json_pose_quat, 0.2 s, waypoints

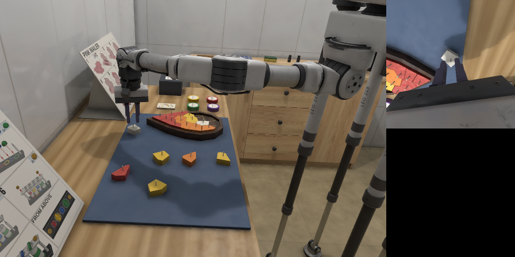R 787 -346 64, -1 0 -100, 99 -16 -1, 21. Base. Camera 967 584 531, -36 -80 -47, -92 39 5
{"arm": {"position": [0.787, -0.346, 0.064], "rotation": [0.001, -0.762, -0.647, 0.003], "gripper": 0.021}, "base": [0.000, 0.000, 0.000]}

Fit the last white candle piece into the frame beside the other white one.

{"arm": {"position": [0.787, -0.346, 0.055]}}
